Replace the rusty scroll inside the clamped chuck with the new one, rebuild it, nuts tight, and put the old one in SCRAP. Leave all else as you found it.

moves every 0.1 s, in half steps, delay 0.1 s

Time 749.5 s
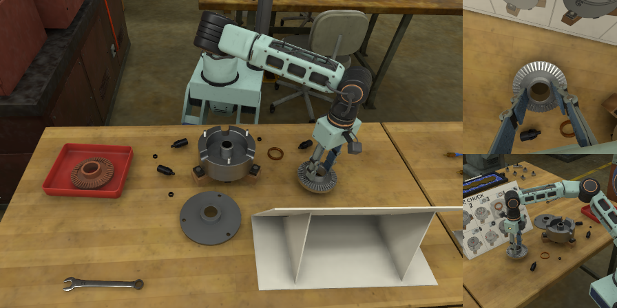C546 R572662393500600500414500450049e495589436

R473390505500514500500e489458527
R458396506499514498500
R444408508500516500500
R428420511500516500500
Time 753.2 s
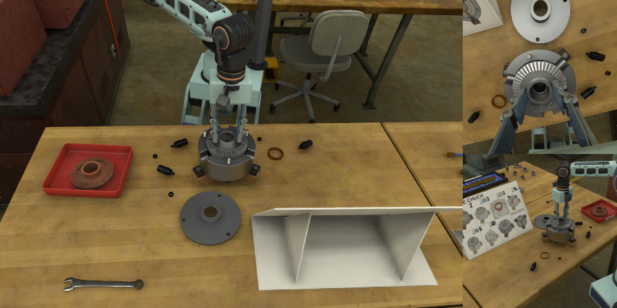C546 R506643402500600500400500493049e449572470

R500504500
R501504502
R500504500
R498504501
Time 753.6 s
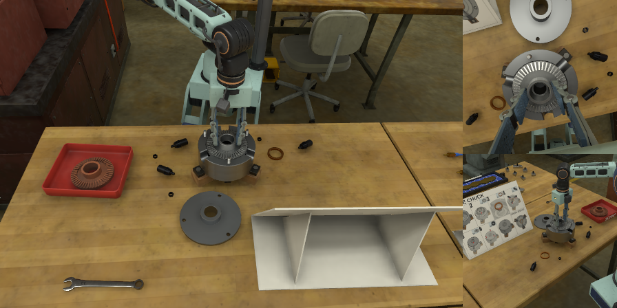C546 R506646402500600500400500493049e449572469

R498504501
R500504500
R500504500
R500504500
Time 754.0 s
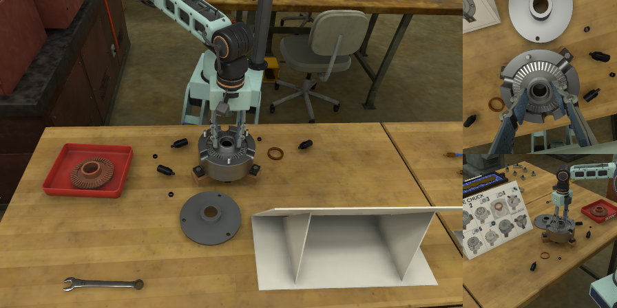C546 R506648402501600500400501493049e448573469

R500504500
R500504500
R500504500
R500504500
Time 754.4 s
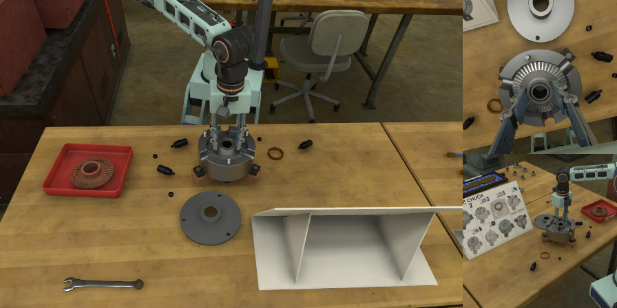C546 R506651402501600500400501493049e448573469

R500506500
R498506501e498508494
R498502501
R500500500500500500500
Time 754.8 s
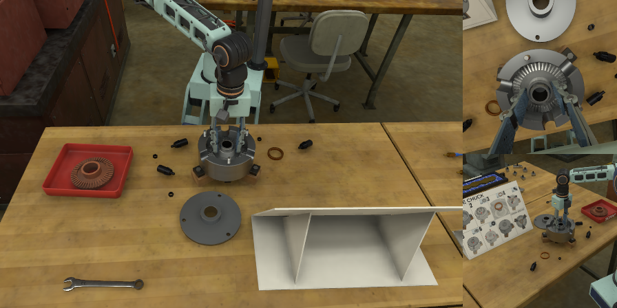C546 R506653402500600500400500493049e448574468

hold
hold
R500502500500500500514
R500500500
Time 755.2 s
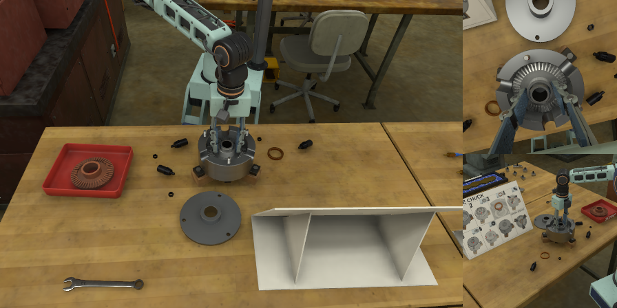C546 R506653402500600500400500493049e448574468

hold
hold
hold
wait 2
R498474501
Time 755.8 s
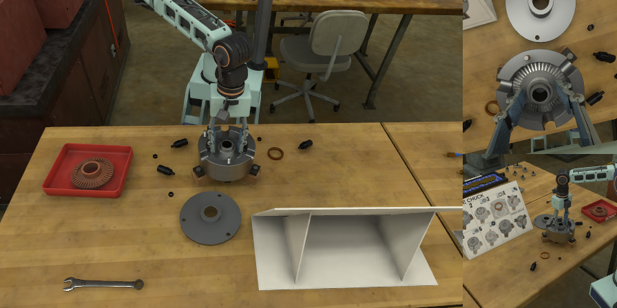C546 R506653402500600500400500493063e448574468

R500444500
R503420500e514478514
R509412505e517478511
R531420515e528474508
